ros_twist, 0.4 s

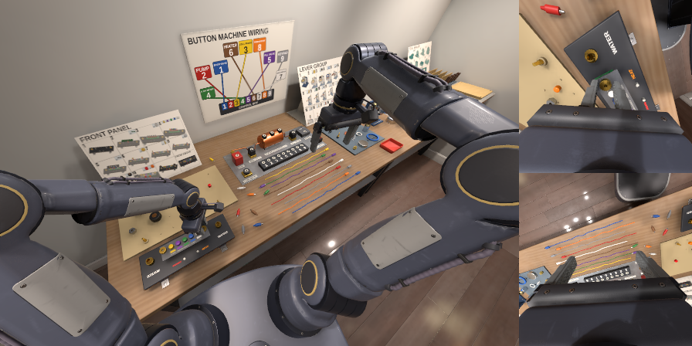R 380 -367 355, 0 0 -100, 0 100 0, 110. L 369 93 82, 0 0 -100, -93 35 0, 28. Base. Camera 46 -25 704, 62 -20 -75, -31 -95 0

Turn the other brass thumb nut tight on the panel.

right_twist: {linear: {x: 0.000, y: 0.000, z: 0.000}, angular: {x: 0.00, y: 0.00, z: 0.00}}
right_gripper: {position: 0.110}
left_twist: {linear: {x: 0.000, y: -0.001, z: 0.002}, angular: {x: 0.00, y: -0.01, z: 1.05}}
left_gripper: {position: 0.028}
cmd_vel: {linear: {x: 0.000, y: 0.000}, angular: {z: 0.000}}
